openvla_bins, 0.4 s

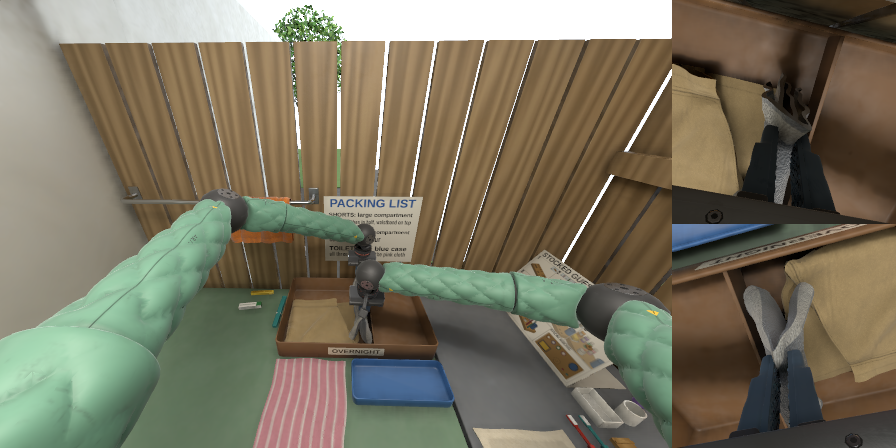R 98 312 800, -2 77 63, -100 -4 1, 8. L 103 226 965, -3 89 46, 100 4 -1, 12. Base. Camera 820, 0 -89 -46

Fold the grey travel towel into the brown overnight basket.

169 142 133 128 123 138 13 168 142 133 128 123 138 16 128 128 128
